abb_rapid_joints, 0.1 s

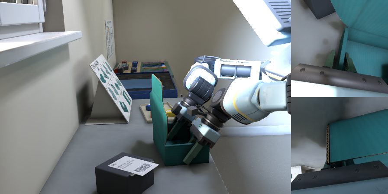R joints 130 26 -97 106 -124 77 -98, 607 -73 844, 60 3 -80, -6 100 -1, 26. L joints 143 35 -112 115 -120 69 -88, 588 143 845, 61 2 -80, 5 -100 2, 29. Torso joints 280. Base. Camera 788 1132 1282, -8 -97 -23, -99 9 -4
T_ROB_R: MoveAbsJ [129.8,26.4,-96.8,105.8,-123.8,77.2,-98.2], vmax, fine, tool0;
T_ROB_R: g_MoveTo 26.0;
T_ROB_L: MoveAbsJ [142.9,34.8,-112.3,115.1,-120.4,69.4,-87.6], vmax, fine, tool0;
T_ROB_L: g_MoveTo 28.8;
Set_torso [280.3];
Set_base [0.0,0.0,0.0];

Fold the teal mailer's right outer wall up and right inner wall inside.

T_ROB_R: MoveAbsJ [134.0,27.5,-94.0,108.6,-121.7,80.3,-98.3], vmax, fine, tool0;
T_ROB_R: g_MoveTo 66.0;
T_ROB_L: MoveAbsJ [148.2,36.3,-110.3,117.8,-117.1,72.0,-88.7], vmax, fine, tool0;
T_ROB_L: g_MoveTo 30.4;
Set_torso [281.6];
Set_base [0.2,0.0,0.0];
